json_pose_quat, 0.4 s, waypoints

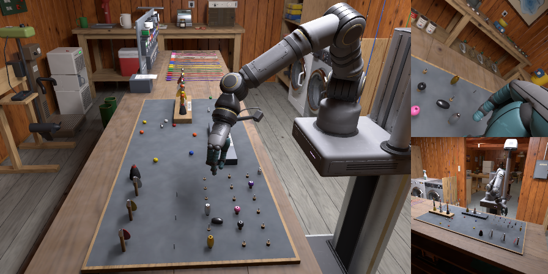R 502 282 117, 2 13 -99, 54 83 12, 13, tips 13 21 105, 13 57 106, 6 36 62. Base. Camera 572 907 535, -5 -88 -46, -100 6 0
{"arm": {"position": [0.502, 0.282, 0.117], "rotation": [0.006, -0.281, -0.957, -0.064], "gripper": 0.013, "thumb": [0.013, 0.021, 0.105], "index": [0.013, 0.057, 0.106], "middle": [0.006, 0.036, 0.062]}, "base": [0.000, 0.000, 0.000]}

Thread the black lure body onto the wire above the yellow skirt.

{"arm": {"position": [0.495, 0.327, 0.087], "rotation": [-0.169, -0.097, -0.981, -0.024], "gripper": 0.014, "index": [0.013, 0.058, 0.106]}}
